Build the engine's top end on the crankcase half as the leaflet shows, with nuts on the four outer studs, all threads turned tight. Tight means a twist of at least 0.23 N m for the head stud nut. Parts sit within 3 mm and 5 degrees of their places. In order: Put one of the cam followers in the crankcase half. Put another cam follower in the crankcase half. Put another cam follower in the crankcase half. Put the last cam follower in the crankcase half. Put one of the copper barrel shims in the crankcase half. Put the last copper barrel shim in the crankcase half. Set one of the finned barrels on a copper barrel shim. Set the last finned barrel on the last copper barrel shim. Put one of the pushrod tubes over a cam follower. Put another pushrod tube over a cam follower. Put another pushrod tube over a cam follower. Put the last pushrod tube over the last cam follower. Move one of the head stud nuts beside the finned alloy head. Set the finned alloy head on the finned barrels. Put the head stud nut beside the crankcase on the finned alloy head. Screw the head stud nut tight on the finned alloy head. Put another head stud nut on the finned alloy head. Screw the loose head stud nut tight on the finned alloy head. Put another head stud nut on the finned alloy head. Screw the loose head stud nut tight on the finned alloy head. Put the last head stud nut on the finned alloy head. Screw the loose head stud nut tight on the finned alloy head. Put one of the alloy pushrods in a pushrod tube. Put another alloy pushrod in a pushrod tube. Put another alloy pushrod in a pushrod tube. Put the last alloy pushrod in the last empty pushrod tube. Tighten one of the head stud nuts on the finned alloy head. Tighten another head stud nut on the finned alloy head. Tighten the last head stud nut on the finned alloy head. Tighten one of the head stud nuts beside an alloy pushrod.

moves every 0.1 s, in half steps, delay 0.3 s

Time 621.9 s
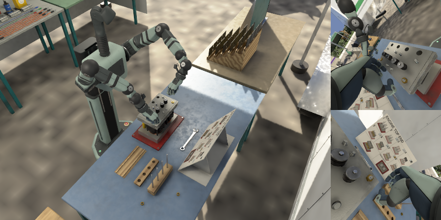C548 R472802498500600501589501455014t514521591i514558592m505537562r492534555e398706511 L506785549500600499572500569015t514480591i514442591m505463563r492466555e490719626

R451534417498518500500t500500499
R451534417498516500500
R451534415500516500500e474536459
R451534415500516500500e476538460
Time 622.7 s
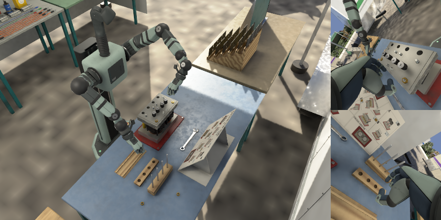C548 R451818459500600501575501434013t514521590i514558592m505537562r492534555e386719493 L505785548501600499572500569015t514480591i514442591m505463563r492466555e490719626

R453534417500516500500
R451534417498518500500
R453534417498518500500
R455534419500516500500
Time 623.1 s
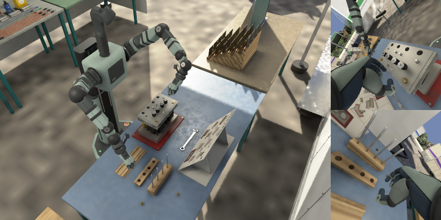C548 R441826440500600502566501425013t514521590i514558592m505537562r492534555e383728487 L505785548501600499572500569015t514480591i514442591m505463563r492466555e490719626

R455534419500516500500
R456532422498516498500
R459528428498514498500
R468522446498512500500
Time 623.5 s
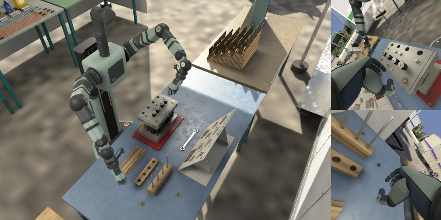C548 R431834420500600502555502417013t514521590i514558592m505537562r492534555e383739483 L505785548501600499572500569015t514480591i514442591m505463563r492466555e490719626

R479514468498508500500
R492502487
hold
hold
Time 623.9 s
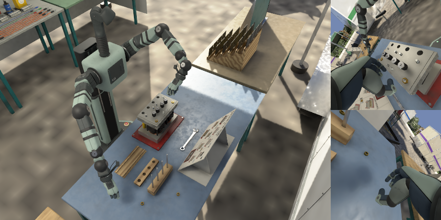C548 R424840407501600501548501412013t514521590i514558592m505537562r492534555e384750480 L505785548501600499572500569015t514480591i514442591m505463563r492466555e490719626

R499498504
B500498502
B499491513
B499480530
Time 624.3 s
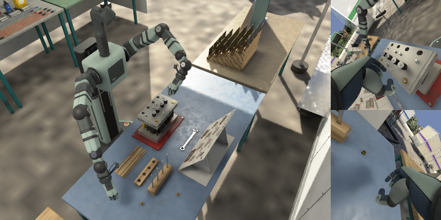C548 R424840407501600501548500412013t514521590i514558592m505537562r492534555e384751480 L505785548501600499572500569015t514480591i514442591m505463563r492466555e490719626

B499470546
B498463556
B498461559
B498464554
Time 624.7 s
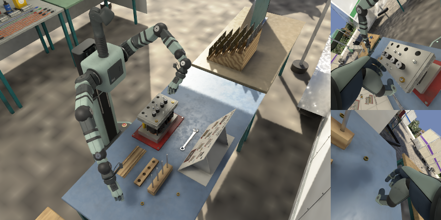C548 R436840405501600501555500416013t514521590i514558592m505537562r492534555e390751474 L506785553500600499566500575015t514480591i514442591m505463563r492466555e483719628

B499472542
B499484526
hold
hold
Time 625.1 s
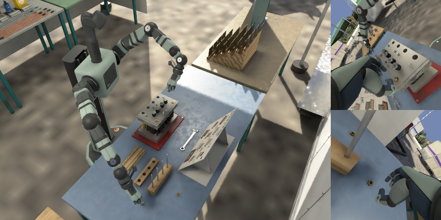C548 R459840401501600502568501426013t514521590i514558592m505537562r492534555e403751463 L503785558501600500553500585015t514480591i514442591m505463563r492466555e470719630

R497494506500500500500
R496498501
hold
hold
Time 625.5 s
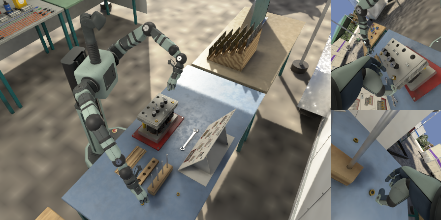C548 R462839403501600501569500428013t514521590i514558592m505537562r492534555e405750463 L504785561501600499552500586015t514480591i514442591m505463563r492466555e469719631

hold
hold
R497510504
R494524499
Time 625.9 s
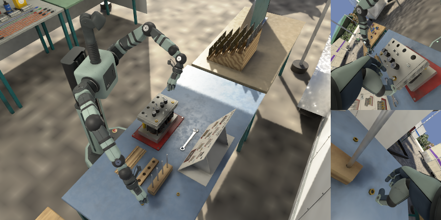C548 R461840402501600502569501427013t514521590i514558592m505537562r492534555e404751463 L503785560501600500552500585015t514480591i514442591m505463563r492466555e469719631

R496530499
R500526502
R500514502
R499502504
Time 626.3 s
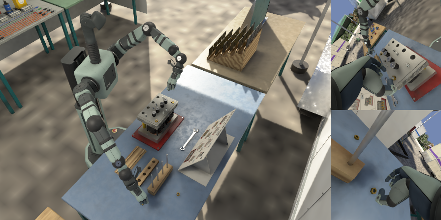C548 R461845402501600502569501427013t514521590i514558592m505537562r492534555e405755462 L504785560501600500552500585015t514480591i514442591m505463563r492466555e469719631

L497498504
hold
hold
hold
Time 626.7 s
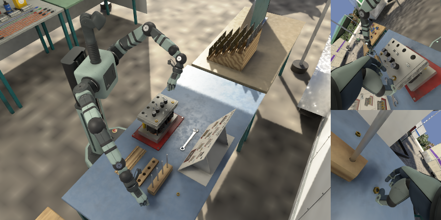C548 R461847402501600502569501427013t514521590i514558592m505537562r492534555e406757463 L503785560501600499552500585015t514480591i514442591m505463563r492466555e469719631

R499496504
hold
hold
R497496504
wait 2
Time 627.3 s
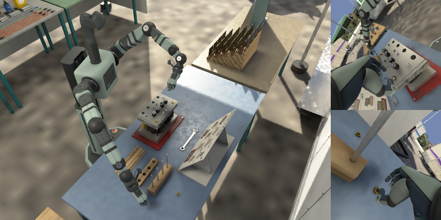C548 R461847402501600502569501427013t514521590i514558592m505537562r492534555e406756463 L503785560501600500552500585015t514480591i514442591m505463563r492466555e469719631

R497504504500508502500
R495510503500518502500
R495514503500526500500
R493516503498530500500
R495514503498524500500
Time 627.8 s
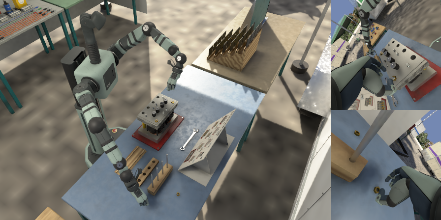C548 R461848402500600502564501423013t514521590i514558592m505537562r492534555e407757463 L503785560501600500552500585015t514480591i514442591m505463563r492466555e469719631

R496510501500516500500
R496502501500510500500
R497498504
hold
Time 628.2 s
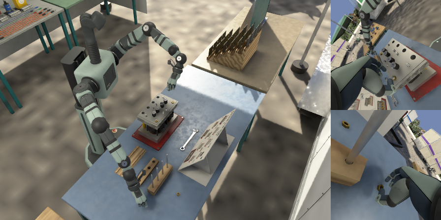C548 R460852402500600501549501413013t514521590i514558592m505537562r492534555e410759464 L504785560501600500552500585015t514480591i514442591m505463563r492466555e469719631

hold
R500506502
R498516502
R498516502
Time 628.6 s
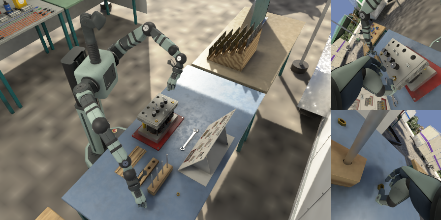C548 R460852402500600501547501412013t514521590i514558592m505537562r492534555e410759465 L503785560501600500552500585015t514480591i514442591m505463563r492466555e469719631

R498514502
R499506504500500500500
hold
hold
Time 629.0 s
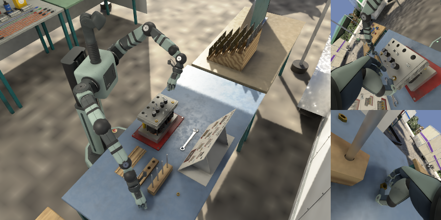C548 R460856401500600501547501412013t514521590i514558592m505537562r492534555e411763465 L504785560501600500552500585015t514480591i514442591m505463563r492466555e469719631

Rt500501500i500498499
Rt501505500i501495499
Ri501495500
Rt500504500i500495500
Ri500495500
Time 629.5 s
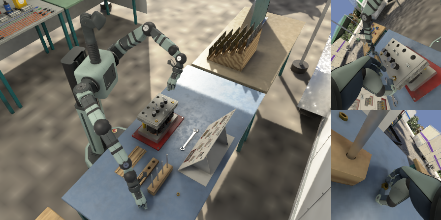C548 R460856402500600501547501412011t514522590i514556591m505537562r492534555e411763465 L503785560501600500552500585015t514480591i514442591m505463563r492466555e469719631

Rt499498499i500499499
Rt500502498i501496497m500500498r500500498
Rt501507497i502493496m500500497
R498496502t501509497r500500497
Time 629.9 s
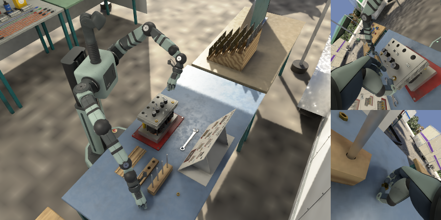C548 R460856402500600501547501412007t514524591i515552592m505537562r492534555e411763465 L503785560501600500552500585015t514480591i514442591m505463563r492466555e469719631

R498486502t501509497i501492497m500500497
R500478502i501491496m500500497r500500498
R499476504r500500498
R498478502t501509496m500500497r500500498
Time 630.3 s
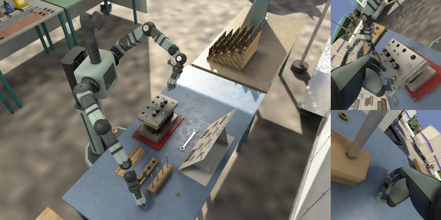C548 R460855402500600501547501412005t515526590i516551591m505537559r492534553e411762465 L504785560501600500552500585015t514480591i514442591m505463563r492466555e469719631

R498486502r500500498
hold
Rm500500498r500500498
hold
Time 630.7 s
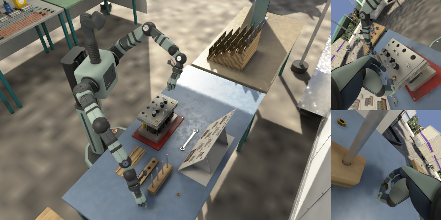C548 R460851402500600501547501412005t515526590i516551591m505537556r492534550e411759465 L503785560501600500552500585015t514480591i514442591m505463563r492466555e469719631

R499492504
R498472510500498500500m500501499r500501499
R499450520500494500500
R498440546500492500500
R498442573500490500500
R499448589500490500500r499501499
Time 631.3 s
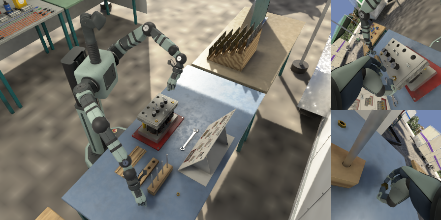C548 R460848403500600502548501413006t515526590i516551591m505537553r492534548e409753464 L504785560501600500552500585015t514480591i514442591m505463563r492466555e469719631

R500454595500490500500
R502458596500490500500
R500458595500490502500
R502458598500488502500e488452520
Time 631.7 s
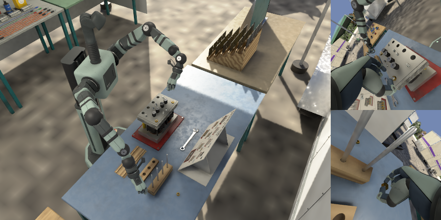C548 R461836419500600501555501416006t515526590i516551591m505538553r491535547e403736466 L503785560501600500552500585015t514480591i514442591m505463563r492466555e469719631

R502458598500490500500
R502458598502490500500
R502458598502490500500
R502458598500490500500
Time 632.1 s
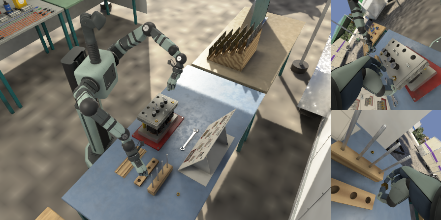C548 R461827440500600501562501422006t515526590i516551591m505538553r491536547e400725471 L504785560501600500552500585015t514480591i514442591m505463563r492466555e469719630

R502458598500490502500
R502458598500488502500
R502458600500488500500
R502460600502490500500
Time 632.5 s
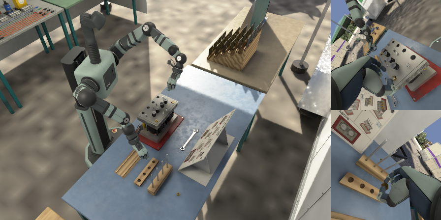C548 R461818461500600501568500426006t515526590i516551591m505538553r491536547e401715479 L503785560501600500552500585015t514480591i514442591m505463563r492466555e469719630

R502460598502490500500
R502460598500490500500e511468555
R502460600500490500500
R502460600502488500500
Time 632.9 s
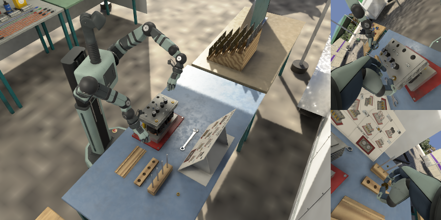C548 R462809483499600501574501432006t515526590i516551591m505538553r491536547e403705491 L503785560501600500552500585015t514480591i514442591m505463563r492466555e469719630

R502460598502488500500
R500468595500488500500
R499482589500488500500
R500508561502490500500t502509496r500501500
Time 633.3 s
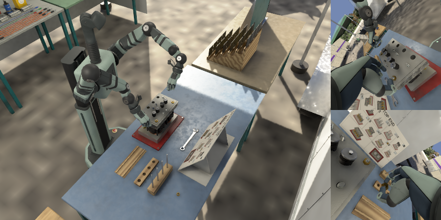C548 R463800504500600500579501439006t515526590i516551591m505538553r491536547e403698505 L504785560501600499552500585015t514480591i514442591m505463563r492466555e469719630

R499528528502494500500
R499524508
R498508500500498500500
hold
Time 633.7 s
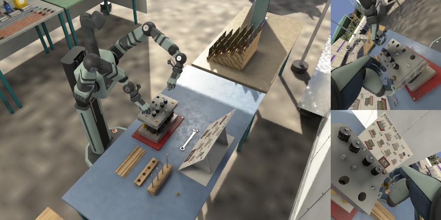C548 R463799520499600500584501445006t515526590i516551591m505538553r491536547e407697514 L503785561501600499552500585015t514480591i514442591m505463563r492466555e469719630

R496498499
hold
hold
R500500498
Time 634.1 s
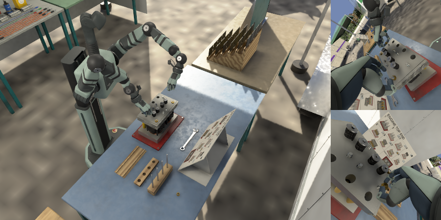C548 R463801520499600500584501446006t516526590i516551591m505538553r491537547e408698515 L504785560501600499552500585015t514480591i514442591m505463563r492466555e469719630

R500502498
hold
hold
hold
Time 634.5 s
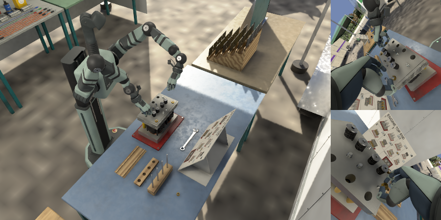C548 R463801520499600500584501446006t516526590i516551591m505538553r491537547e408698514 L504785560501600499552500585015t514480591i514442591m505463563r492466555e469719630

R496504501
R496510501
R496512499
R498510500
R498508502
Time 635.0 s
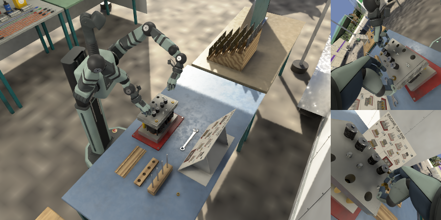C548 R463802520499600500584501446006t516526590i516551591m505538553r491537547e409698515 L503785560501600499552500585015t514480591i514442591m505463563r492466555e469719630

R498506500
R496504499
hold
hold
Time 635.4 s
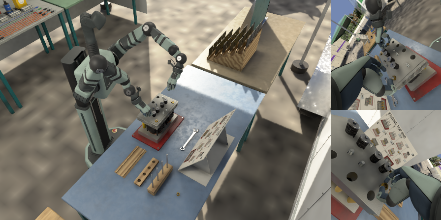C548 R463805520499600500584501446006t516526590i516551591m505538553r491537547e411699515 L504785560501600499552500585015t514480591i514442591m505463563r492466555e469719630

hold
hold
hold
R496498499
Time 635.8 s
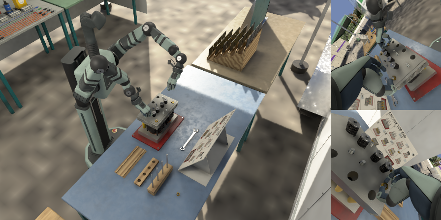C548 R463805520499600500584501446006t516526590i516551591m505538553r491537547e411699515 L504785560501600499552500585015t514480591i514442591m505463563r492466555e469719630

hold
hold
R498500500500546500500
R498500500500592500500
R498500502498608500500
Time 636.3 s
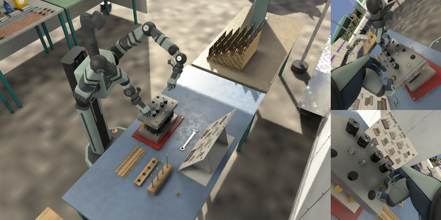C548 R463805520499600500584501446006t516526590i516551591m505538553r491537547e411699515 L504785560501600499552500585015t514480591i514442591m505463563r492466555e469719630

R498500502500610500500
R498500500500610500500
R498500500500608500500
R498500500500608500500
